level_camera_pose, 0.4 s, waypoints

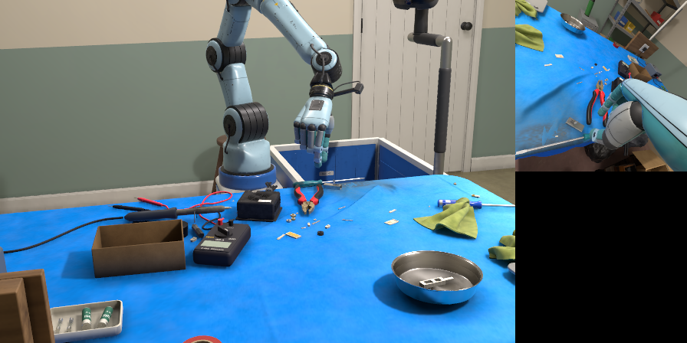R 155 416 1455, 0 100 -1, -37 -1 -93, 17, tips 17 31 148, 18 80 149, 7 52 88, -12 48 79, -26 46 71. Camera 497, -1 29 96, 100 3 0
R539604614500600499463499407017t500500500i500500500m500500500r500500500l500500500

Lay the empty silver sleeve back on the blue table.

R539609614500600500463500407017i499501500m500500499
